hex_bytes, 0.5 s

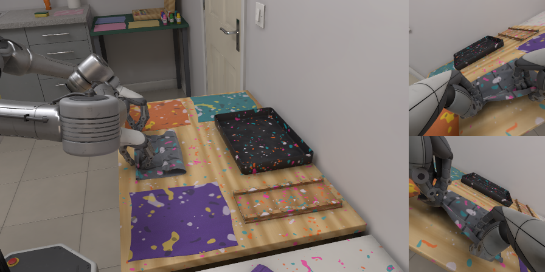R -234 607 929, -3 98 17, 98 -1 22, 18, tips 16 35 134, 25 69 136, 7 70 135, -11 68 131. L -253 557 1060, 0 99 -16, -98 -4 -22, 0, tips 18 -49 132, 24 -61 136, 6 -58 134, -11 -54 131. Base. Camera 1427, -2 49 87, 100 4 0

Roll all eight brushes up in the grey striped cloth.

7FE7F17FD800800800E1980C8607E87F37D67EE8007E48008007C3802800800800800800800FEB800800800800800800800800800800800800800800800
